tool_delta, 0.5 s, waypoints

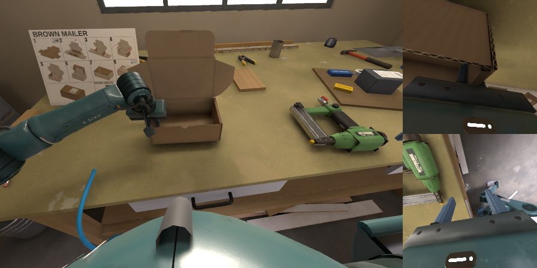R 464 252 200, -3 100 0, 14 1 -99, 70. L -171 374 427, -5 89 45, -100 -2 -8, 9. Base. Head -7 46. Camera 416, 0 72 70, 100 0 0

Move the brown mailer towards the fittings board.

R500500500500500500500 L500500500500500500491 B497491506
